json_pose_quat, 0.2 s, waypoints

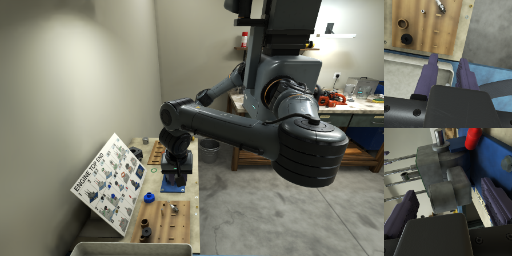R 464 -106 71, -13 98 -13, 2 -13 -99, 93. L 400 326 303, 0 -26 -97, -100 1 0, 30. Base. Camera 354 830 772, 0 -89 -46, -100 0 0
{"right": {"position": [0.464, -0.106, 0.071], "rotation": [0.659, -0.749, -0.051, 0.041], "gripper": 0.093}, "left": {"position": [0.400, 0.326, 0.303], "rotation": [0.092, 0.699, -0.703, 0.091], "gripper": 0.030}, "base": [0.000, 0.000, 0.000]}

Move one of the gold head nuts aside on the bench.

{"right": {"position": [0.464, -0.119, 0.068], "rotation": [0.654, -0.753, -0.050, 0.041], "gripper": 0.094}, "left": {"position": [0.399, 0.325, 0.303]}}
